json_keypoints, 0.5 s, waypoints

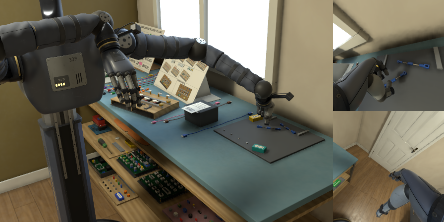R 435 73 1168, 0 0 -100, 100 0 0, 96, tips 15 -12 123, 21 106 124, 4 106 125, -13 107 122, -28 104 102. L 310 782 831, 0 1 -100, 58 -81 -1, 7, tips 17 -31 106, 18 -63 108, 7 -44 75, -10 -41 66, -21 -39 60. Base. Camera 1340 -333 1544, -79 47 -40, 52 85 -5
{"right": {"points": [435.0, 73.2, 1287.9, 376.9, 73.2, 1167.9, 492.9, 73.2, 1167.8], "thumb": [14.9, -12.1, 123.1], "index": [21.1, 105.7, 124.2], "middle": [3.9, 106.3, 125.3], "ring": [-12.6, 106.7, 121.6], "little": [-28.2, 104.4, 102.2]}, "left": {"points": [309.9, 781.8, 951.1, 317.6, 771.5, 831.0, 301.9, 793.4, 831.1], "thumb": [17.2, -31.1, 106.1], "index": [18.1, -62.6, 108.0], "middle": [6.6, -43.6, 74.7], "ring": [-9.9, -40.6, 66.0], "little": [-20.9, -38.8, 59.8]}, "base": [0.0, 0.0, 0.000]}

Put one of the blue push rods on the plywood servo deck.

{"right": {"points": [434.9, 73.2, 1287.9, 376.8, 73.2, 1167.9, 492.8, 73.2, 1167.9], "thumb": [14.9, -12.0, 123.1]}, "left": {"points": [313.6, 781.6, 923.2, 321.5, 769.9, 803.2, 305.5, 792.5, 803.2], "thumb": [17.0, -30.9, 106.2], "middle": [6.6, -43.6, 74.8], "ring": [-9.9, -40.7, 66.0], "little": [-20.6, -38.8, 59.9]}, "base": [0.1, 0.0, 0.000]}
